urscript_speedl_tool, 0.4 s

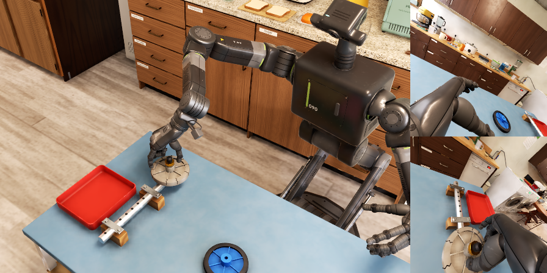R -128 935 952, 0 100 0, -96 0 -27, 50, tips 15 3 124, 15 91 126, 6 44 74, -10 40 66, -21 39 60. L 395 824 624, -92 35 17, 21 10 97, 96, tips 15 12 123, 21 -106 124, 4 -106 125, -13 -107 122, -28 -104 102. Base. Camera 1899, 0 66 75, 100 0 0

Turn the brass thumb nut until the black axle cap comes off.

speedl(in_tool([-0.001, -0.016, 0.000, -0.08, 0.16, 0.15]), a=5) # right
rq_move(167) # right
set_thumb([0.003, 0.031, 0.000]) # right
set_index([-0.001, -0.028, 0.000]) # right
set_middle([0.000, 0.000, 0.000]) # right
set_ring([0.000, 0.000, 0.000]) # right
set_little([0.000, 0.000, 0.000]) # right
speedl(in_tool([-0.001, -0.001, 0.000, 0.00, 0.00, 0.00]), a=5) # left
rq_move(0) # left
set_thumb([0.000, 0.000, 0.000]) # left
set_index([0.000, 0.000, 0.000]) # left
set_middle([0.000, 0.000, 0.000]) # left
set_ring([0.000, 0.000, 0.000]) # left
set_little([0.000, 0.000, 0.000]) # left
set_base([0.000, 0.000, 0.000])
